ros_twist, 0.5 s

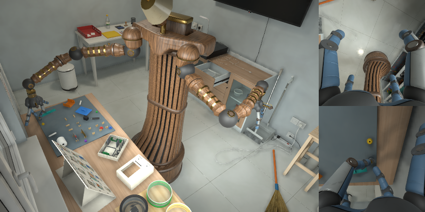R 730 -686 66, 5 2 -100, 47 -88 0, 15, tips 0 -17 179, 146 0 158, 0 17 179, -146 0 158. L -152 713 211, 0 0 -100, 66 75 0, 195, tips 0 110 179, 110 0 179, 0 -110 179, -110 0 179. Base. Camera 1322 837 1279, -66 -42 -62, -58 82 6

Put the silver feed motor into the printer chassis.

right_twist: {linear: {x: -0.001, y: 0.003, z: -0.019}, angular: {x: 0.00, y: 0.00, z: 0.00}}
right_gripper: {position: 0.014}
right_thumb: {thumb_x: 0.000, thumb_y: 0.000, thumb_z: 0.000}
right_index: {index_x: 0.000, index_y: 0.000, index_z: 0.000}
right_middle: {middle_x: 0.000, middle_y: 0.000, middle_z: 0.000}
right_ring: {ring_x: 0.000, ring_y: 0.000, ring_z: 0.000}
left_twist: {linear: {x: 0.000, y: 0.000, z: 0.000}, angular: {x: 0.00, y: 0.00, z: 0.00}}
left_gripper: {position: 0.195}
left_thumb: {thumb_x: 0.000, thumb_y: 0.000, thumb_z: 0.000}
left_index: {index_x: 0.000, index_y: 0.000, index_z: 0.000}
left_middle: {middle_x: 0.000, middle_y: 0.000, middle_z: 0.000}
left_ring: {ring_x: 0.000, ring_y: 0.000, ring_z: 0.000}
cmd_vel: {linear: {x: 0.000, y: 0.000}, angular: {z: 0.000}}
